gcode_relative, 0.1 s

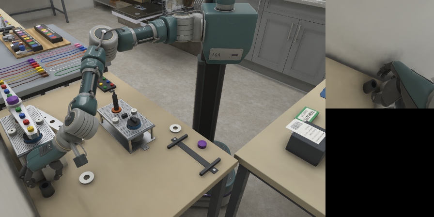R 625 -576 861, -2 -24 -97, 46 -86 20, 49, tips 15 15 124, 24 79 126, 7 78 125, -10 40 66, -22 39 59. Base. Camera 1053 -200 1458, -80 -4 -60, -4 100 -1

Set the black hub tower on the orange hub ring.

G91 G1 X1.7 Y-1.1 Z-6.0 A0.0 B0.0 C0.0 S48.5
